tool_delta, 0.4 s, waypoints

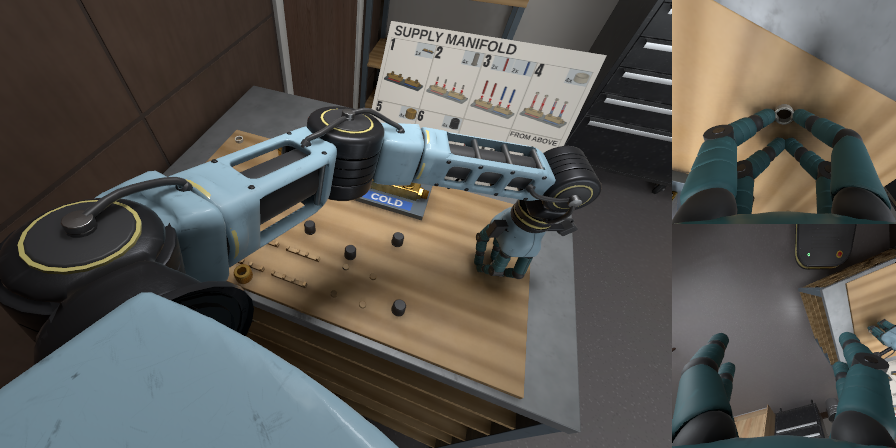R 503 204 -11, 0 100 0, -72 0 69, 112, tips 19 -66 131, 19 66 131, -19 66 131, -19 -66 131. L 290 536 313, -8 100 -1, 5 0 -100, 17, tips 18 17 131, 19 -17 131, -19 -5 131, -19 8 131. Base. Head 44 53. Camera 564, 0 80 60, 100 0 0

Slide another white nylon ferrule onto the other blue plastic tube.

R500500500t500500500i500500500m500500500r500500500 L470475462500500497485t500496499i500504499m500504498r500496498 B500500500
